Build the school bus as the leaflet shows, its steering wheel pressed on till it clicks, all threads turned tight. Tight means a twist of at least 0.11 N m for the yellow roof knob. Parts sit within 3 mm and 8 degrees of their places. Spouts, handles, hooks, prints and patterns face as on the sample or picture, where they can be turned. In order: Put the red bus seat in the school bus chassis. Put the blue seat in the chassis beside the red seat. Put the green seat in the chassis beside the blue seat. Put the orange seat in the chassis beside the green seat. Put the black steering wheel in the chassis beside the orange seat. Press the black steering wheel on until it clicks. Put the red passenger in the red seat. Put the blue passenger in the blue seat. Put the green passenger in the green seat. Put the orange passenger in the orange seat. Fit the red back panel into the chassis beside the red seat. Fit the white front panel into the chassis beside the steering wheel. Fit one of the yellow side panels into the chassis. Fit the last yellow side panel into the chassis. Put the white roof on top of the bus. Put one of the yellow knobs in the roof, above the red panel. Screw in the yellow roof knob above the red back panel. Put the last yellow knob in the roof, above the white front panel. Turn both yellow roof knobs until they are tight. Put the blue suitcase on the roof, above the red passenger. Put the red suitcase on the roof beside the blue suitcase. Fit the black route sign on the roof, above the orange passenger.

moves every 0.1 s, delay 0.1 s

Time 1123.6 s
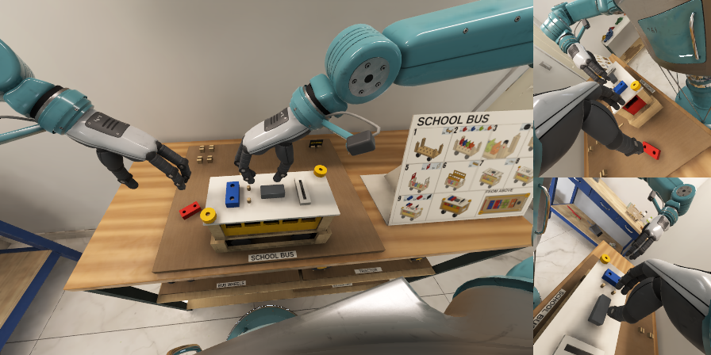C549 R503564308495600500400495507035t515522625i524572626m507572625e597505304 L449565305501600499400501492078t515500625i524407626m506407625e380515251 E484550

R551498512500510498500 L497520513500481500500
R551498512500510498500e541527467 L497523513500481500500
R551499511500509498500e536527465 L497526513501481500500
R551500512500509498500 L497530513501481499500
R549501512500509498500 L496537512500483499500
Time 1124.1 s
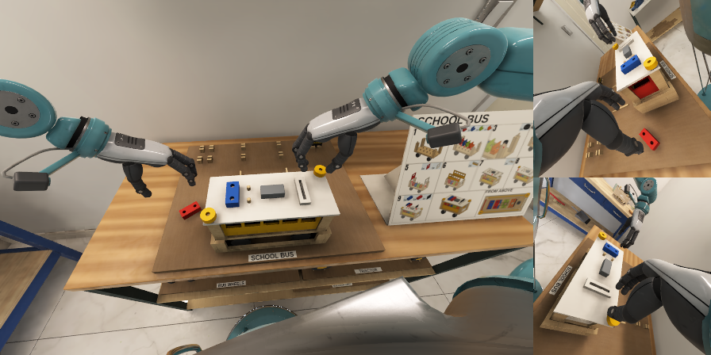C549 R530563314497600500403497524035t515522625i524572626m507572625e621519287 L447577312501600500409501457078t515500625i524407626m506407625e379517250 E484550

R546502511500509498500 L497542511500485500500e504505509
R540503510500508498500 L498540508501489500500e505503511
R533503508500507498500 L499535504501494500500
R524503506500505499500 L499528501500497500500e501511506
R517504505500503499500 L499521501e500515505
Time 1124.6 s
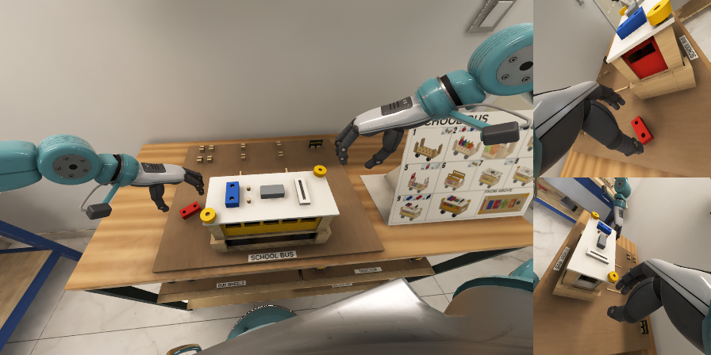C549 R551565319499600501407499538035t515522625i524572626m507572625e630535272 L446597316502600500420502440078t515500625i524407626m506407625e381520254 E484550

R509503503500502499500 L500511501e499511502
Le499505500
hold
hold
R500500500
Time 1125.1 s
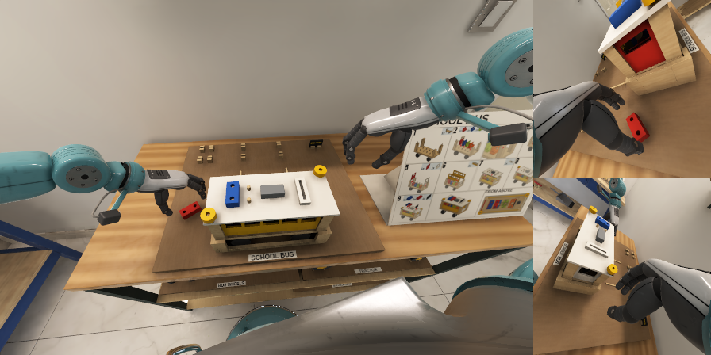C549 R555566320500600500408500540035t515522625i524572626m507572625e631538269 L446601316502600500420502440078t515500625i524407626m506407625e381524255 E484550

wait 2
L500508500t500497500i500504500m500505500
L500515501501500501500
L500517501i500504500m500505500
L500515500t500497500i500504500m500505500
L500512500t500497500i500504500m500505500
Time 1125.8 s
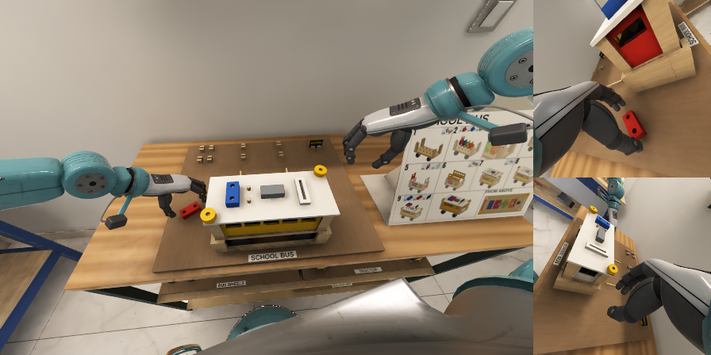C549 R555565320500600500408500540035t515522625i524572626m507572625e631538269 L446606317501600501420501440071t515497625i524411626m506411625e381526257 E484550

L500508500t500497500i500504500m500505500
L500505500t500497500i500504500m500505500e500506501
Lt500497500i500504500m500505500e498504498
Lt500497500i500504500m500505500
Lt500497500i500505500m500505500
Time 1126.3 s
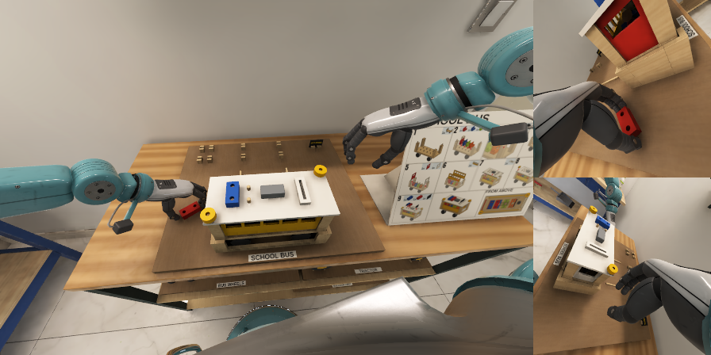C549 R555565320500600500408500540035t515522625i524572626m507572625e631538269 L446610317501600501420502440060t515493625i524417626m506419626e381529257 E484550

Lt500497500i500505500m500505500
Lt500497500i500505500m500505500
Lt500501500i500505500m500501500
Li500505500
Lt500499500i500501500m500501500
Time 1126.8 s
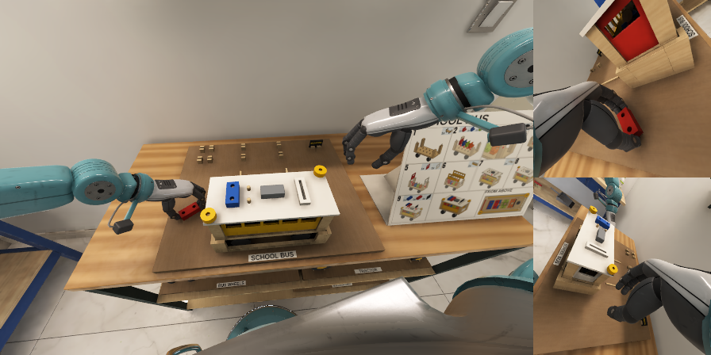C549 R555566320500600500408500540035t515522625i524572626m507572625e631538269 L446610317501600501420502440052t515491625i524424626m506424626e381529257 E484550

L500495500t500492500i500502500m500504499
L500487500t501485499i500505499m500507498
L501477500t501482498i499507498m500508497
L501469500t501484498
L503462500500498500500t501483498i499509499m500510498
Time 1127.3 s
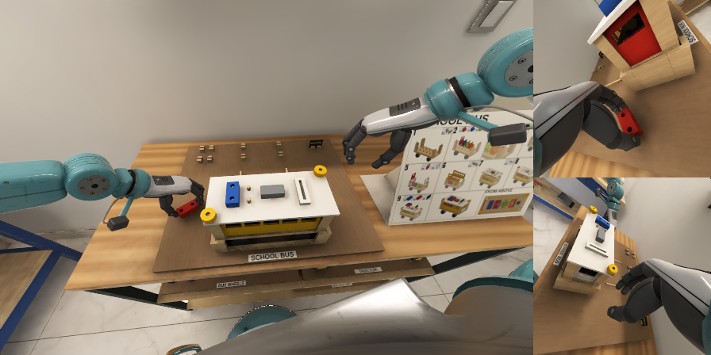C549 R555566320500600500408500540035t515522625i524572626m507572625e631538269 L446605317501600501420502440049t515490625i524425625m506425625e381527256 E484550

L506455499500496500500e500474493
L511452497500493500500e505467494
L518452496500489500500e507466495
L524457495500485500500e512466499
L527464494500483500500e518465503
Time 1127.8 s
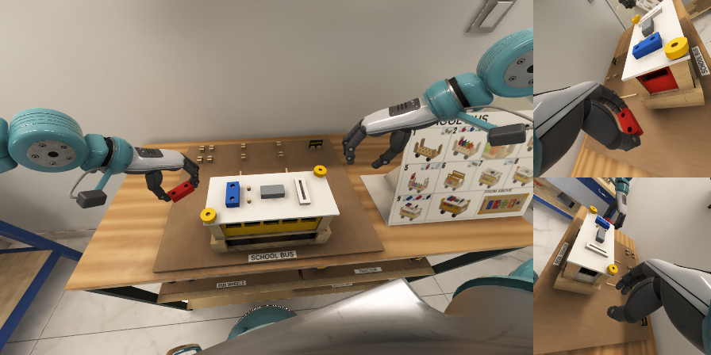C549 R555566320500600500408500540035t515522625i524572626m507572625e631538270 L451582316501600502427502431049t516490624i524426626m507426626e382513252 E484550

L529471494500482500500
L529477494500482500500
L529482493500482499500
L529487493499481499500
L529490494499481500500
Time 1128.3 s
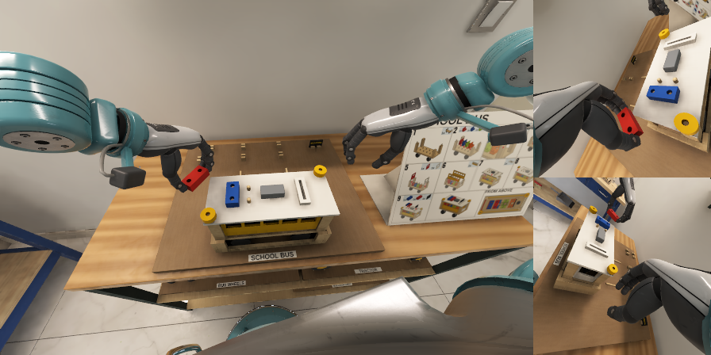C549 R555565320500600500408500540035t515522625i524572626m507572625e631538269 L466567312500600502452502412049t516490624i524426626m507426626e393497256 E484550

L530492494500482500500
L530495494500482500500e540479513
L529498494500481500500
L528501494500482500500
L527505493500483499500
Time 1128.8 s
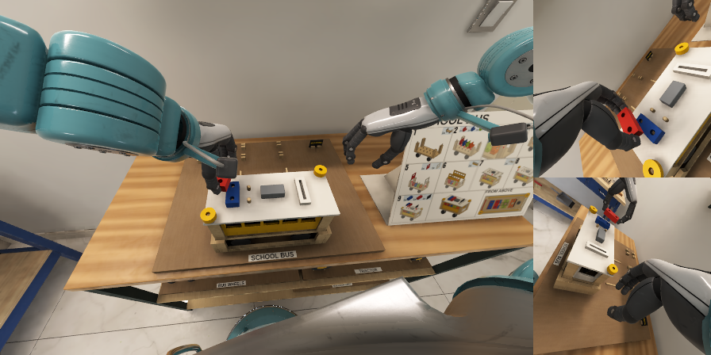C549 R555565320500600500408500540035t515522625i524572626m507572625e631538270 L481563309499600502485501401049t516490624i524426626m507426626e413486263 E484550

L523508495500485499500
L516511497500490500500
L508510498500495500500
L502505499
hold
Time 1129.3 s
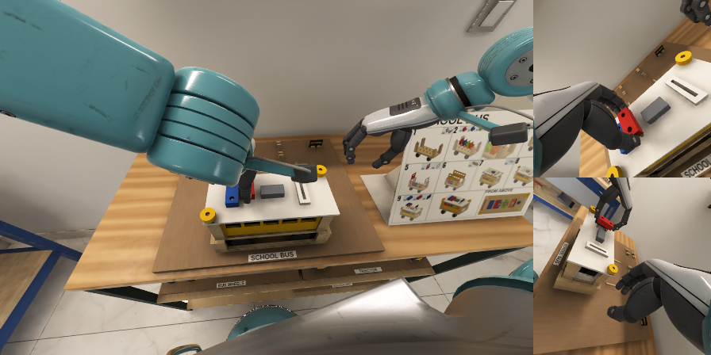C549 R555565320500600500408500540035t515522625i524572626m507572625e631538269 L491567306499600501507501400049t516490624i524426626m507426626e430485268 E484550

L500500500
hold
hold
L501500499499500499500
L502501498497501499500
L501502498
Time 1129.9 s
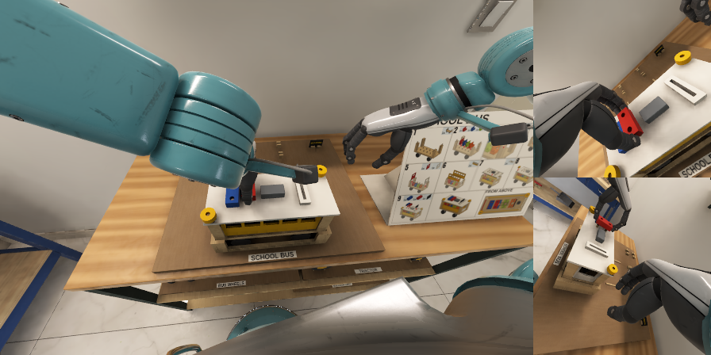C549 R555565320500600500408500540035t515522625i524572626m507572625e631538269 L492568306500600500507500400049t516490624i524426626m507426626e430485269 E484550

L500504499
L500506500
L500507500
L500507500
L500509500
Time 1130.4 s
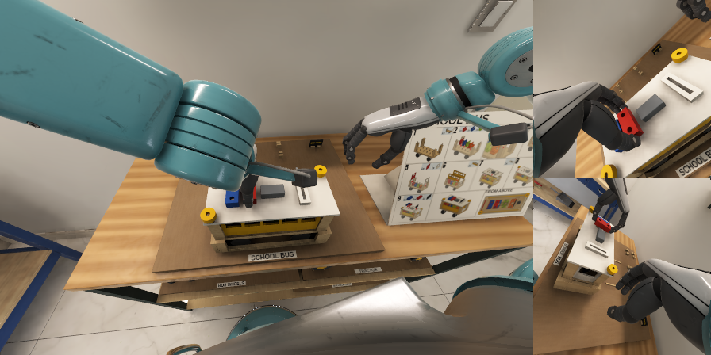C549 R555565320500600500408500540035t515522625i524572626m507572625e631538270 L492570305500600499506499400049t516490624i524426626m507427625e430486270 E484550

L499509500
L499507500e502500501
hold
Lt500484498i500509498m499509498
L500498501t500487498i500508499m500507499
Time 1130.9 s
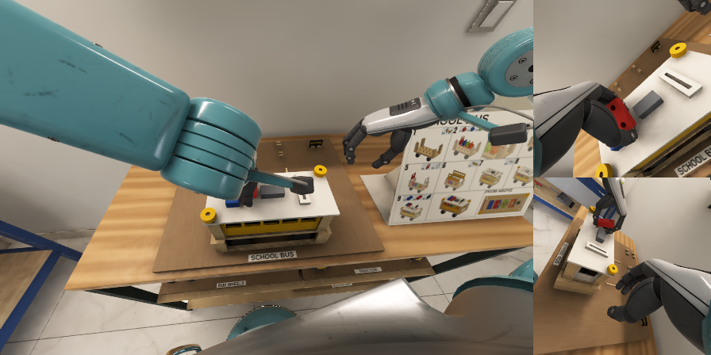C549 R555565320500600501408500540035t515522625i524572626m507572625e631538270 L492573305500600499506499400031t516480624i523432625m506434624e431487271 E484550

L500497501t500487498
L500497501t500487497i499507499m500506499
Lt501487497i499507499m500504500
Lm500504500
hold
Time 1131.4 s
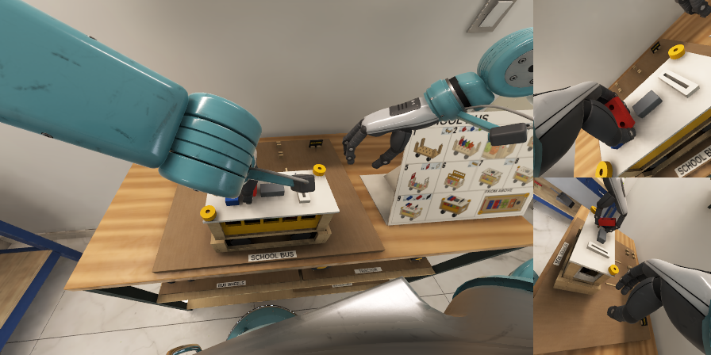C549 R555565320500600500408500540035t515522625i524572626m507572625e631538270 L492572305500600499506499400020t515476623i524438624m506443623e431487270 E484550

hold
hold
hold
hold
hold
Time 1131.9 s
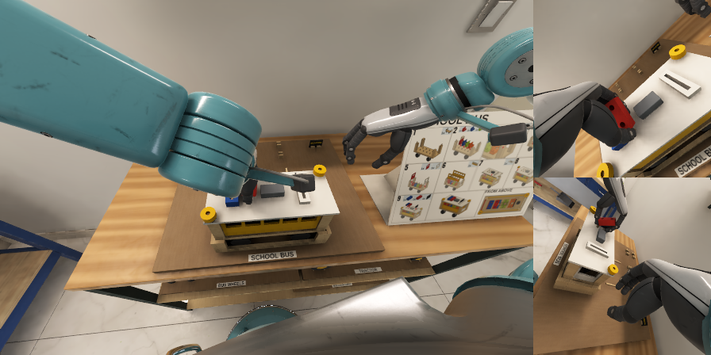C549 R555565320500600500408500540035t515522625i524572626m507572625e631538270 L492572305500600499506499400020t515476624i524438625m506444623e431487270 E484550

hold
L500497501
L500493501
L500491501
L500491500
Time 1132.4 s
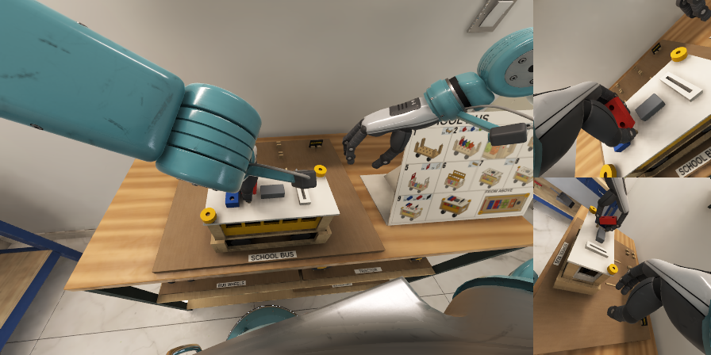C549 R555565320500600500408500540035t515522625i524572626m507572625e631538269 L492570305500600499506499400019t515476623i524438625m506444623e430486270 E484550

L500491500
L500491500
hold
L500498500
hold
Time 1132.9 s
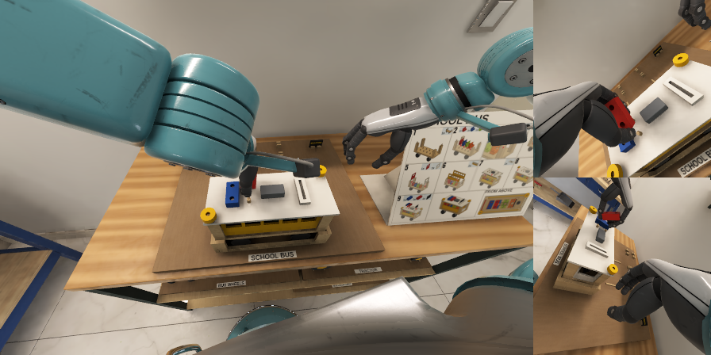C549 R555565320500600500408500540035t515522625i524572626m507572625e631538269 L492566305500600499506499400019t515476623i524438625m506444623e429485268 E484550

hold
Lt503487498
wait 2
L496495501500501499500
L491490502500503499500
L479491505500507500500
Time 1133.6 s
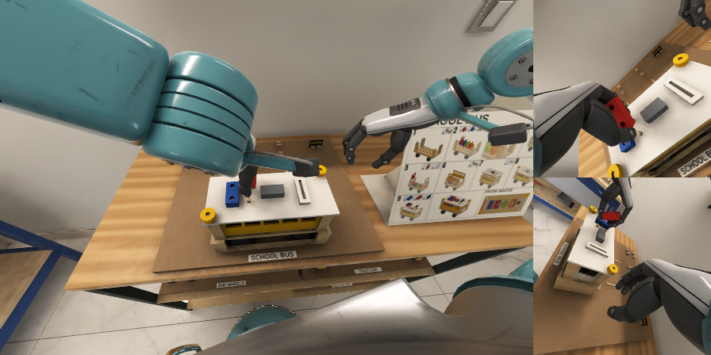C549 R555566320500600500408500540035t515522625i524572626m507572625e631538269 L492565306500600499506499400020t516476624i524438625m506444623e428485268 E484550

L468497508500511500500e462506488
L459505511500514500500
L455510513500515500500
L453516513501516500500
L455522512501515500500e456527484
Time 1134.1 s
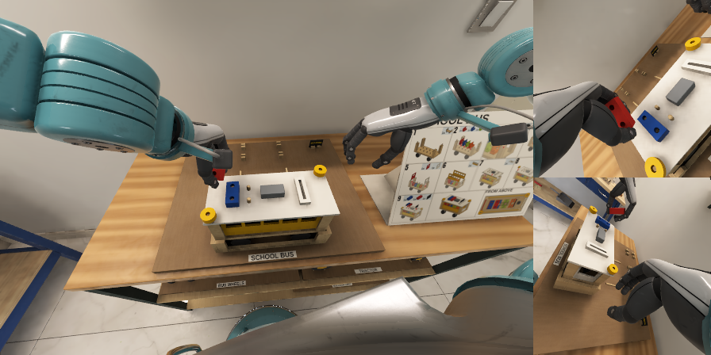C549 R555565320500600500408500540035t515522625i524572626m507572625e631538269 L474565310500600499486499401020t516476624i524438625m506444623e406490262 E484550

L460530511500514500500e464528487
L466536510500512500500e472529492
L474543508501509500500e481529499
L481547505501506500500e488530505
L490548502500503501500
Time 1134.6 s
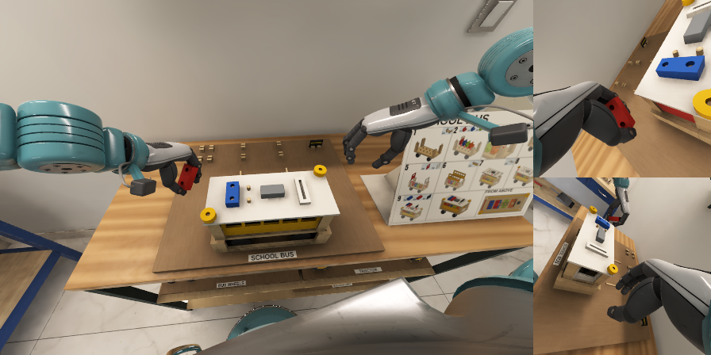C549 R555565320500600500408500540035t515522625i524572626m507572625e631538269 L455582316501600500463500407020t516476624i524438625m506444623e389505257 E484550

L496547501
L500541501500500500500
L501535500
L500527500
L500520500
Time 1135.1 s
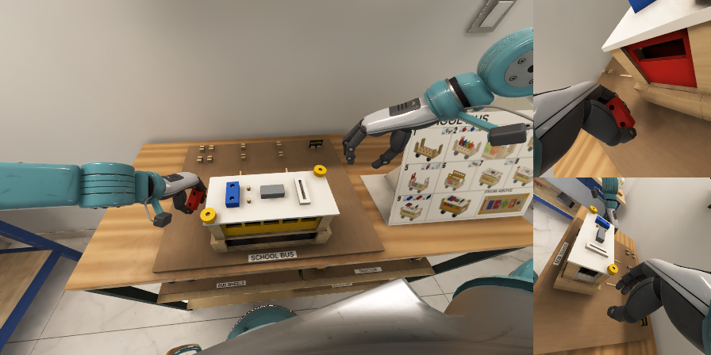C549 R555566320500600500408500540035t515522625i524572626m507572625e631538269 L452605317500600499460499408020t516476624i524438625m506444623e386522262 E484550

L500510500
L500503500
hold
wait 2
L500501500t501494499i499503499
Lt501500500i500499500
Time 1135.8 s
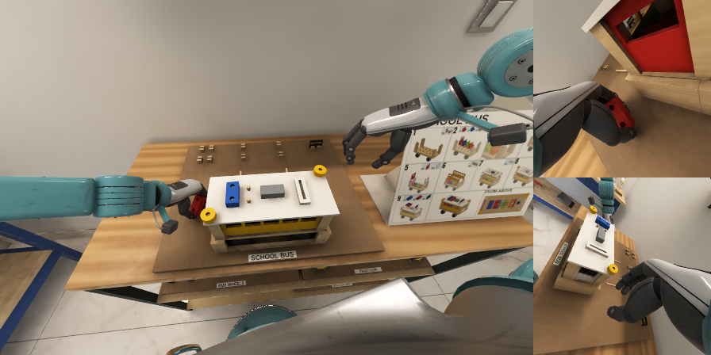C549 R555566320500600500408500540035t515522625i524572626m507572625e631538269 L452610317500600500460500408020t516476624i524438625m506444623e386527263 E484550

L500501500t500501500m500499500
Lt500501500i500499500m500498500
Lt500501500i500498500m500497500
Lt500502500i500497500m500496500
Lt500508500i500489501m500485502
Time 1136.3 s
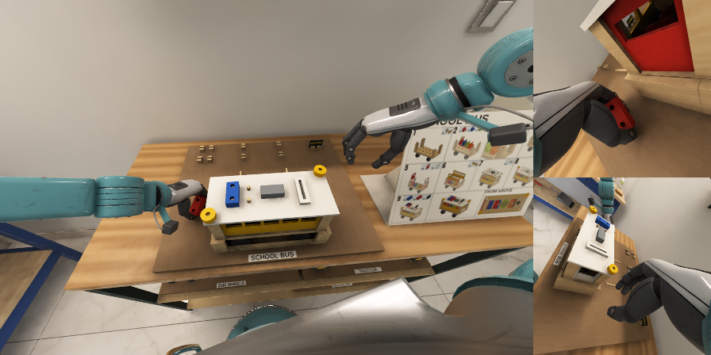C549 R555566320500600500408500540035t515522625i524572626m507572625e631538269 L452611317500600500460500408025t515479624i524435625m506442623e386527263 E484550

Lt500515500i500482500m500478502
Lt500517500i500481500m500476502
Lt500516500i500478499m500479501
Lt500509500i500488500
Lt500503500i500495500m500490500
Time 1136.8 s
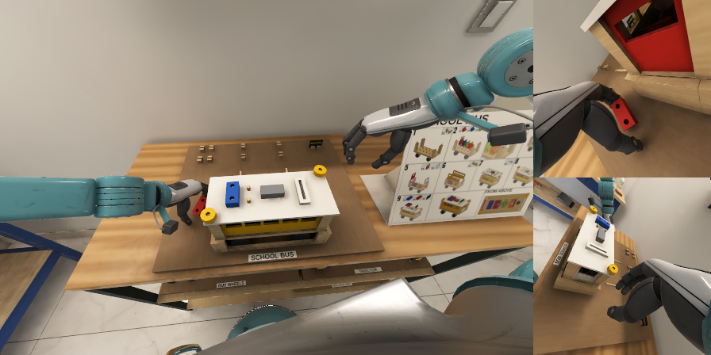C549 R555566320500600500408500540035t515522625i524572626m507572625e631538269 L452611317500600500460500408072t515499624i524409625m506414625e386527263 E484550

Lt500499500m500493500
Lm500495500
Li500501500
hold
hold
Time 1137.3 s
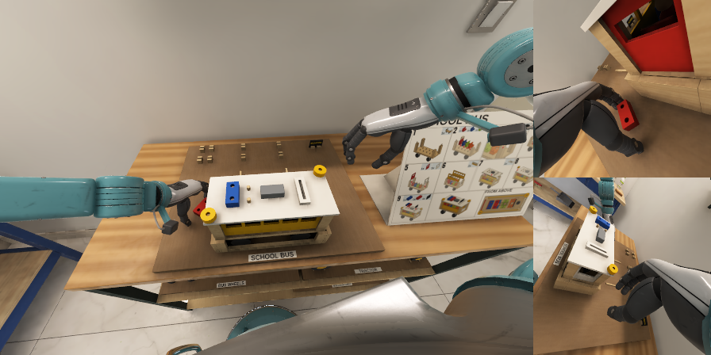C549 R555566320500600500408500540035t515522625i524572626m507572625e631538269 L452611317500600500460500408078t515499624i524407625m506406625e386527263 E484550

L503500503500503500500
L505500505501505500500m501500500
L506500506501506499500
L506500506501507499500m500502500
L505499505501505500500
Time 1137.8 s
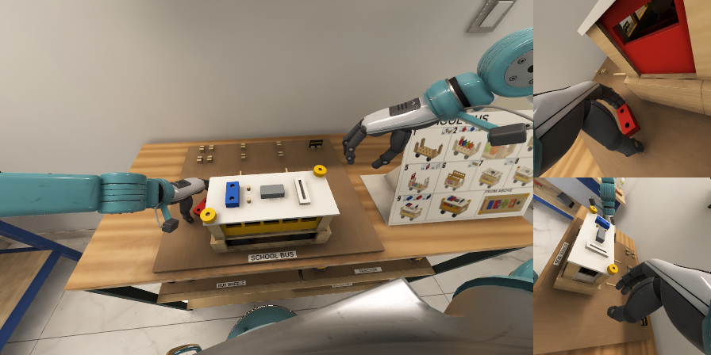C549 R555566320500600500408500540035t515522625i524572626m507572625e631538269 L454611319501600501454501411078t515499624i524407625m507405625e387527264 E484550

L503499503500504500500
L502499502m500501500
hold
hold
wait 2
L499499499501499500500t500495500i500507500m500505500
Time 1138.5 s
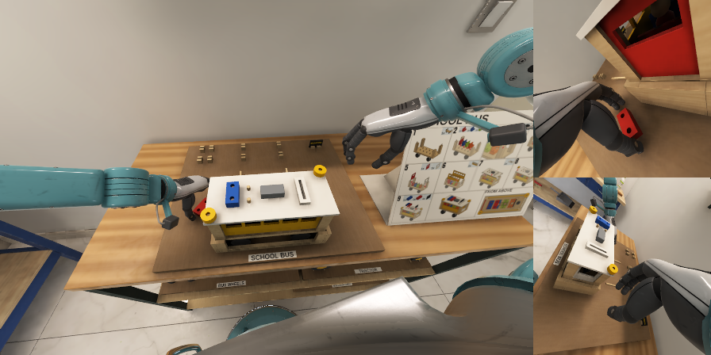C549 R555566320500600500408500540035t515522625i524572626m507572625e631538269 L455610320501600501449501414077t515499624i524407625m507407625e389525266 E484550

L498499497
Lt500495500i500506500m500505500
Lt500495500i500506500m500505500
Lt500495500i500506500m500505500
Lt500495500i500505500m500505500
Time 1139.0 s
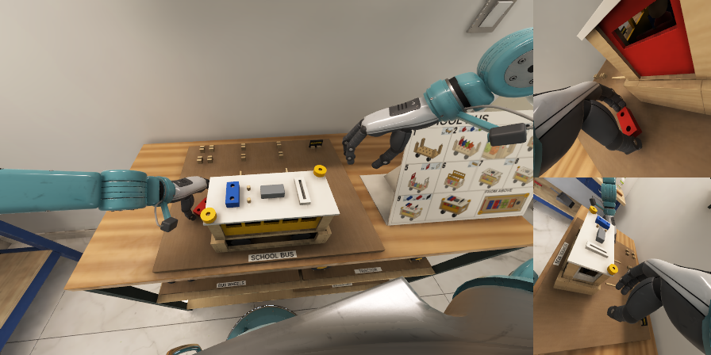C549 R555566320500600500408500540035t515522625i524572626m507572625e631538269 L455610320501600502450502413064t515494624i524415625m506413625e388526265 E484550

Lt500495500i500505500m500505500
Lt500495500i500505500m500505500
Lt500496500i500505500m500505500
Lt500501500i500499500m500505500
Lm500505500
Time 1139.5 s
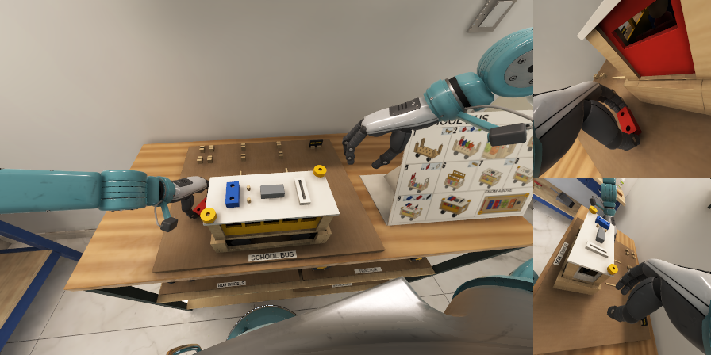C549 R555566320500600500408500540035t515522625i524572626m507572625e631538269 L455610320501600502450502413051t515488624i524422625m506421625e388526265 E484550

Lt500495500i500502500m500501500
Lt500487499i500506500m500503499
Lt501481498i499508499m500505498
Lm500507498
Lt501483498i499509499m500509498
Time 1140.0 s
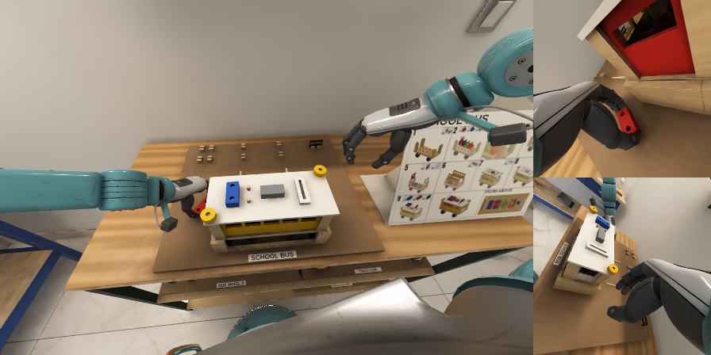C549 R555566320500600500408500540035t515522625i524572626m507572625e631538269 L455610320501600502450502413049t515487624i524423625m507422625e388526265 E484550

hold
hold
L499490500
L499478500
L500466500e497479491
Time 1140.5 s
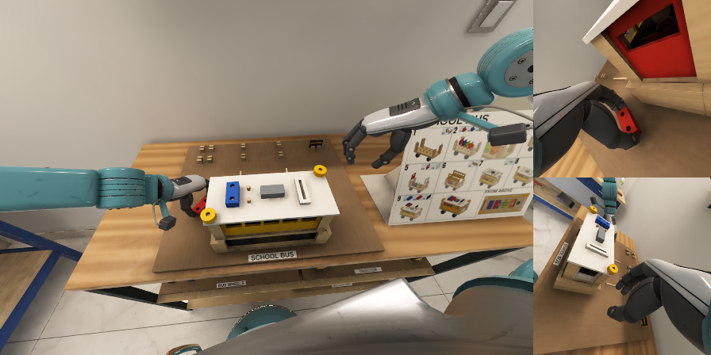C549 R555566320500600500408500540035t515522625i524572626m507572625e631538269 L455607320501600502450502413049t515487624i524423625m507423625e388525264 E484550

L501459500e496479489
L500452500e498472486
L501447499500499500500e502465485
L506447497500497500500e506466487
L514449495500494500500e510468491
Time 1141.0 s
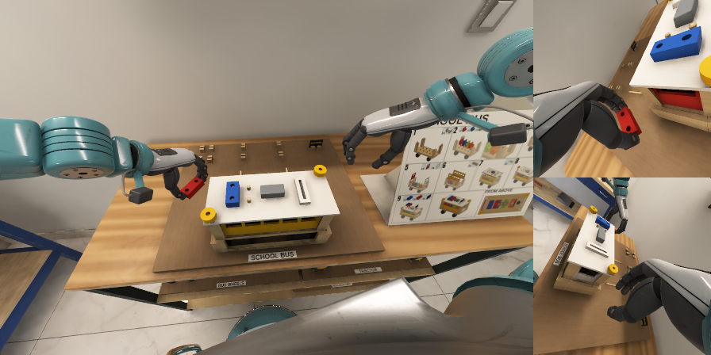C549 R555565320500600500408500540035t515522625i524572626m507572625e631538269 L455583319501600502451502413049t515487624i524423625m507423625e387510258 E484550

L525456491499489500500e518469499
L534465487499484500500e528469507
L540475486499482500500e536469512
L541483485500481500500
L542492485500481499500
